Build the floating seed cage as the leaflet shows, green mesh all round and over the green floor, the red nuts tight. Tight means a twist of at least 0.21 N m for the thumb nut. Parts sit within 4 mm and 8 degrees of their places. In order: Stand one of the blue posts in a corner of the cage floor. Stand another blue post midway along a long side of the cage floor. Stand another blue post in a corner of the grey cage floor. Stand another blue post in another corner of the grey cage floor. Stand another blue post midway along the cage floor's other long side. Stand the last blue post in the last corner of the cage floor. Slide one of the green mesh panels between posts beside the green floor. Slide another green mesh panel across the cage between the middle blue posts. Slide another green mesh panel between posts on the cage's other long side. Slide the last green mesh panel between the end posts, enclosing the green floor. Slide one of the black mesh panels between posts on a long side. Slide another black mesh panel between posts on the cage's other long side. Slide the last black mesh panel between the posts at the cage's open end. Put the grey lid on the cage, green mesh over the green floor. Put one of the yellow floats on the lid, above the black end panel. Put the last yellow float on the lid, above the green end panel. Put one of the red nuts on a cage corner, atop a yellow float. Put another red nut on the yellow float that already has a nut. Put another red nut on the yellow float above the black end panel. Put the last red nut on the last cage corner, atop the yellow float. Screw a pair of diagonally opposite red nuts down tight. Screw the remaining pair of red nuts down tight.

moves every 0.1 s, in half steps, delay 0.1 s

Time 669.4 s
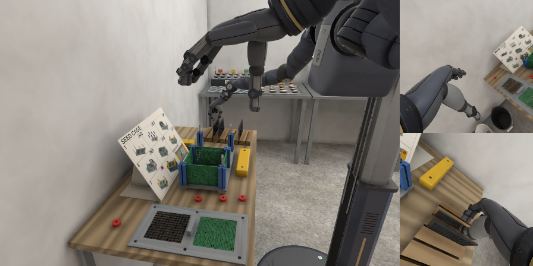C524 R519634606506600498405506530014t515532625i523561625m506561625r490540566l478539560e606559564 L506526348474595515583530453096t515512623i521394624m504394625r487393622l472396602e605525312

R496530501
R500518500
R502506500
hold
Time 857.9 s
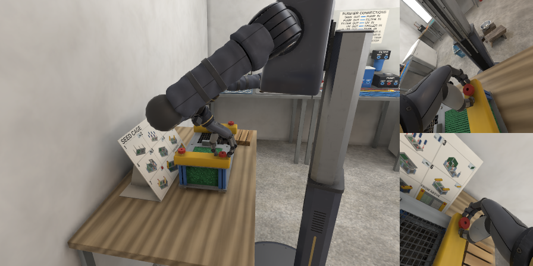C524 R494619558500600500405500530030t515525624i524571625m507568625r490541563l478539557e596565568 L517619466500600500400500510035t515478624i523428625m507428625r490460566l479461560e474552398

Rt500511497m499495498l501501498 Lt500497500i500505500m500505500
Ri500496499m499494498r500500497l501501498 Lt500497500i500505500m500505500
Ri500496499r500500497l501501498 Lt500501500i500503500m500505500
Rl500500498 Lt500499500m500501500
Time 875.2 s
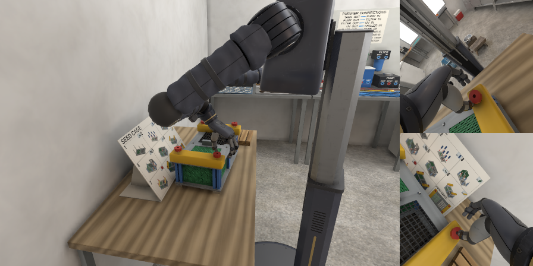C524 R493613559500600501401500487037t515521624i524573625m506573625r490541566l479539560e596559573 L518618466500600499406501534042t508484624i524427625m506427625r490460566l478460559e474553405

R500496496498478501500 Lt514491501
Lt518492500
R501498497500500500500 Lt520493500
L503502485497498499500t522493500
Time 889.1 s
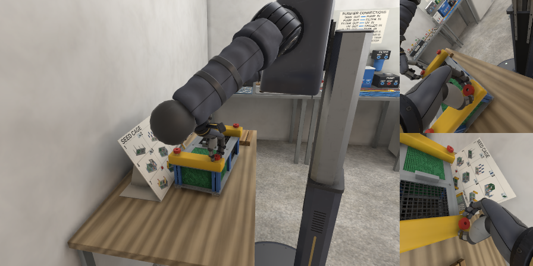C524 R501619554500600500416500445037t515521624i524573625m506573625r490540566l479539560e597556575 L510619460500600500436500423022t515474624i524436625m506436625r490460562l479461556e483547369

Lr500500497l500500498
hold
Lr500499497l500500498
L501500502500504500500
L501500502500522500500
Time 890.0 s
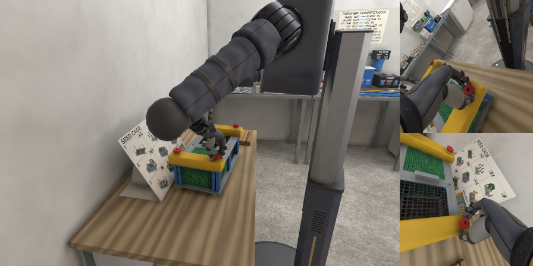C524 R500619555500600500416500445037t516521624i524573625m506573625r490540566l479539560e597555575 L510619461500600500417500445021t520474624i524435626m506439625r490459557l479460552e479548374

R502500499t499500500 L504500495498552501500t496463484i496521492
L503500494498552501500t493463484m499511494r500498499l500499500
Rt499499500 L503500492497550499500
Rt499499500 L503502492499532498500t490464484i499523491m500509495
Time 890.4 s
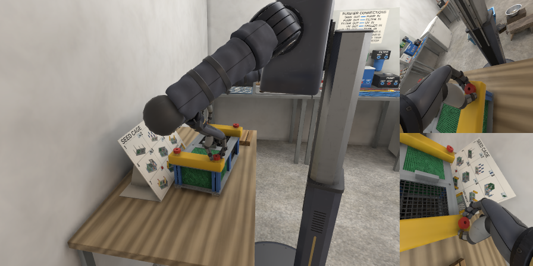C524 R501619555500600500416500445036t516521624i524573625m506573625r490540566l479539560e597555575 L510619461500600500402500479019t525472624i521434626m506442624r490457556l478458551e476549384

Lt488465485
Lt486465485i500521493m500507496
L503500489498504501500t485465484
Rt499498500 Lt484465484
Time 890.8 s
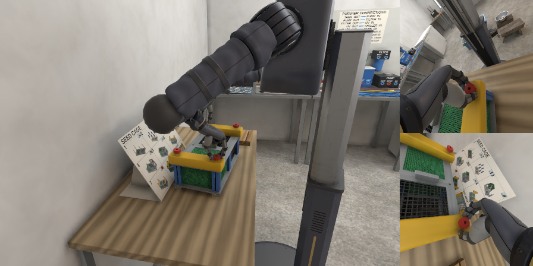C524 R501619555500600500416500445036t515521624i524573625m506573625r490540566l479539560e597555575 L510619461501600500401501487018t526471624i521434626m506443624r490457556l478458551e475549387

hold
Lt483465484i500522492
Rt499499501i500500501
L501500497500500500500
hold
Ri500501500
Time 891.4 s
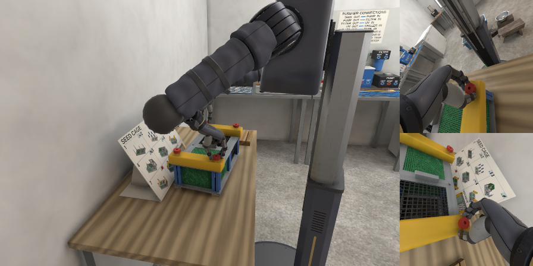C524 R501619555500600500416500445037t515520625i524572626m506573625r490540566l479539560e597555575 L510619461501600500401501486019t523471624i522432626m505442624r490457556l478458551e475549387

hold
L500500500500500500500
hold
Rt500500499 Lt486466484i499524491
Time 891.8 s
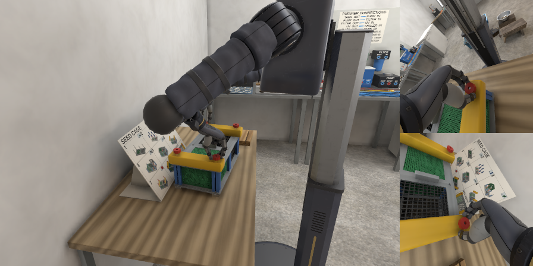C524 R501619555500600500416500445037t514520625i524573626m506573625r490540566l479539560e597555575 L510619461501600500401501485019t522471624i522432626m506442624r490457556l478458551e475549387

hold
Rt501500499 Lt489467485m500507496
Rt501500500 L503500496t495484495i499512497m500504498
L504500491499504503500t499500500i499500500m500499500
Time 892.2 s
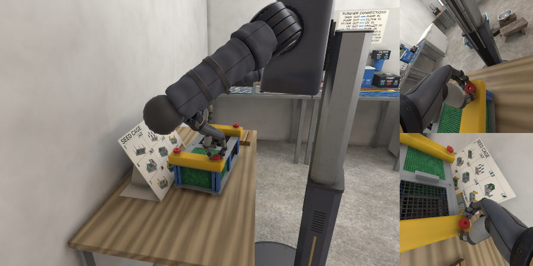C524 R501619554500600500416500445037t514520624i524573626m506573625r490540566l479539560e597555575 L510619462501600500401501484019t522471624i524432626m506442624r490457556l478458551e475549387

L506502490498502501500t499501500i499498500m500498500
L504502491498496501500t499502500i500497500m500497500
L503502492498476501500t499502499i500495500m500496500
L503502492498448501500t497506500i500491500m500488501r500502502l500501502
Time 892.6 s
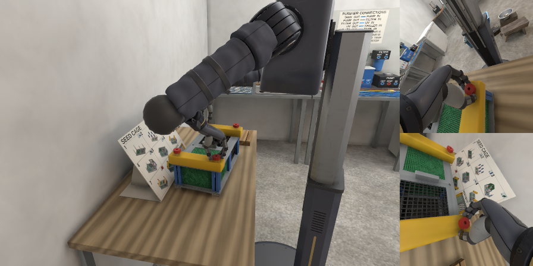C524 R501619555500600500416500445037t515520624i524573626m506573625r490540566l479539560e597555575 L510619461500600500402500481025t522475624i522431626m505440624r490457556l478458551e475549386

L502502495500432500500t495506500i501491500m501486501r500501504l501502503
L499502498500426500500t495503501m501488501r500503504l501502506
Ri500500499 L500502500500424500500t496500500i502496499m501496500r500501506
L498500501501424502500m500501500r500500504l500500503
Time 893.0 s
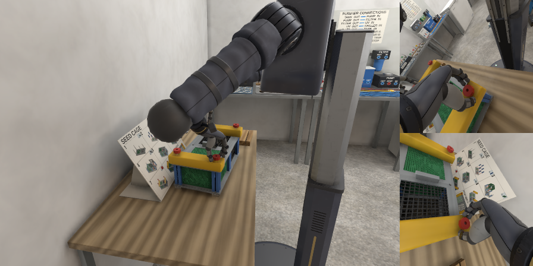C524 R501619554500600500416500445037t515520624i524573626m506573625r490540566l479539560e597555575 L511619460500600499424500436042t517480625i523423626m506425625r490459560l479460556e480548374

L498500501503444501500i500503500r500500505l500500503
L500500500503474501500t500494499i499503500r500500503
Ri500500501 L500500500t501485497i499507500m500505499r500500499l501500499
L498500501500500500500t502477494i499510498m500509497r500500497
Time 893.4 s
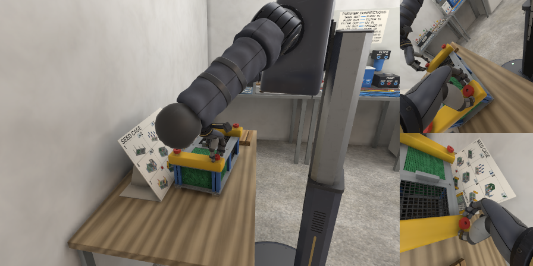C524 R501619554500600500416500445037t515521624i524573625m506573625r490540566l479539560e597556575 L511619460500600500448500414036t515476624i524424625m506427625r490459566l478461559e485548366

Lt499505501i500502501m500499501r500500501l500500501
Lt499508501r500500502l500500502
L503498505t498507501i501498501m500497501r500500502
Lt499501500i500505500m500505500
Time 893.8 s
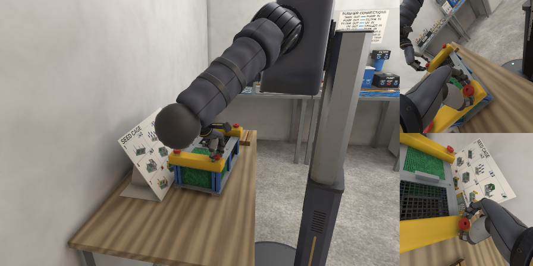C524 R501619554500600500416500445037t515521624i524573626m506573625r490540566l479539560e597555575 L510619460500600500448500414035t515478624i523428626m506428625r490459565l479461559e485548366

Lt500499500i500506500m500505500
Li500506500m500505500
Li500506500m500505500
Li500506500m500505500
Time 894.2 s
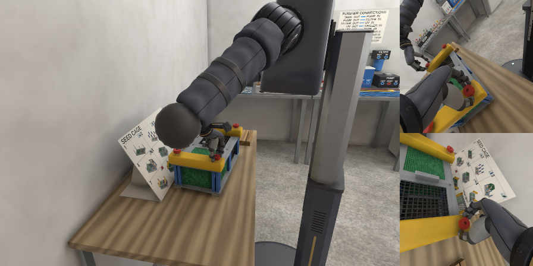C524 R501619554500600500416500445037t515521624i524573626m506573625r490540566l479539560e597555575 L510619460500600500448500414029t515478624i524434626m506434625r490460566l479461559e485548366

Li500501499m500505500
Lt501491498i499506498m500504498
Lt502475493i498513495m500510495r500500498l500500498
Lt504463486i497520493m499516491r500500497
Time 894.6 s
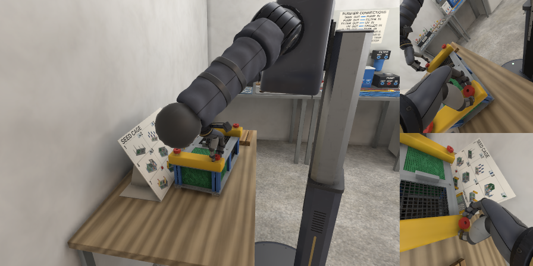C524 R501619555500600500416500445037t515521624i524573626m506573625r490540566l479539560e597555575 L511619460500600500448500415025t515476624i524437625m506437625r490460566l479461559e485548366

Ri500500499 Lt504462485i497521492m499518491l501500497
Li496521492m499519491r500500497
Lt504462484r500500497l501499498
Lr500500497l500500498
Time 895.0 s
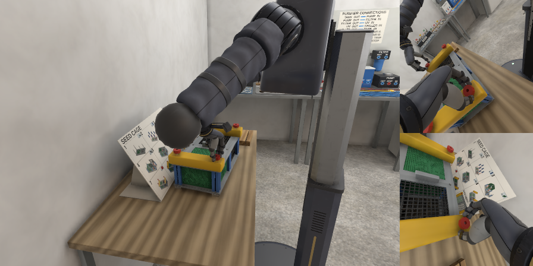C524 R501619555500600500416500445037t515521624i524573625m506573625r490540566l479539560e597555575 L511619460500600500448500414022t515475624i524438625m507437625r490460562l479460556e485548366

Ri500500501 Lr500500497l500500498
L498500501500514500500
L498500501500534500500i498522491r500499497l500499498
L500502500500546500500
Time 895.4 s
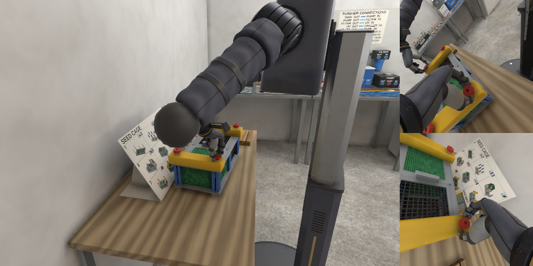C524 R501619554500600500416500445037t515521624i524573626m506573625r490540566l479539560e597555575 L511619460500600500442500419022t517474624i523437626m507437625r490460559l479460554e485548367

L500502500500550500500
L501502497500552500500t497462484m498516492r499499499l500499498
L502502495498552501500
L502502495497552499500t491462484r499499499
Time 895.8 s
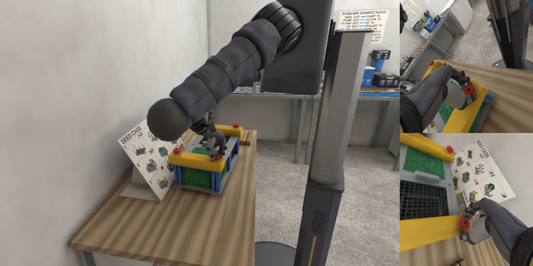C524 R501619555500600500416500445037t515521624i524573626m506573625r490540566l479539560e597555575 L510619461500600500416500445020t525474624i526437625m506441624r490458557l478459552e480548374

L500502496499552498500
L500502496500540500500t486463483m501511494r500499499e483498536
L501502493498520501500i495522492
L503502492498508501500t488464483m500509495
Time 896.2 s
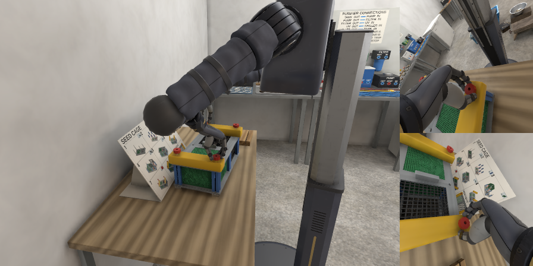C524 R501619555500600500416500445037t515521624i524573626m506573625r490540566l479539560e597556575 L510619461500600500404500472019t524473624i525435626m506444623r490458556l478458551e476548383

hold
Ri500500499 Lt488464484i497526490
hold
Lt488465484i499527489
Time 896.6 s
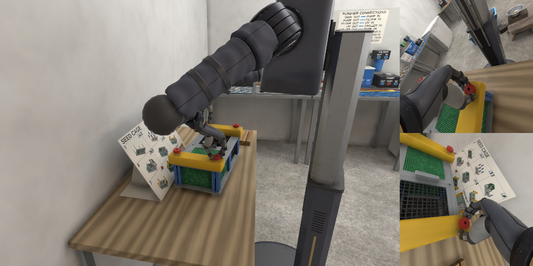C524 R501619555500600500416500445037t515521624i524573625m506573625r490540566l479539560e597556575 L510619461500600500404500474019t521472624i520434626m504443624r490457556l478458551e475548383

hold
Ri500500501 L500500500500500500500
hold
hold
hold
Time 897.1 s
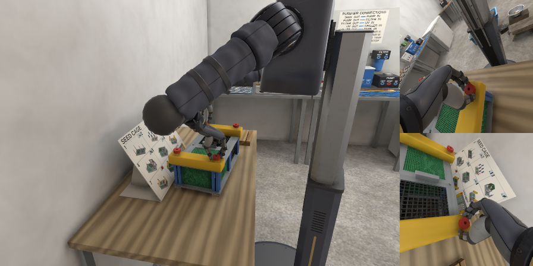C524 R501619555500600500416500445037t515521624i524573625m506573625r490540566l479539560e597556575 L510619461501600500404501473019t520472624i521434626m505442624r490457556l478458551e475548383

hold
L500500500500500500500
hold
Lt489465484
hold
L502500499t494476492i500519494m501507497
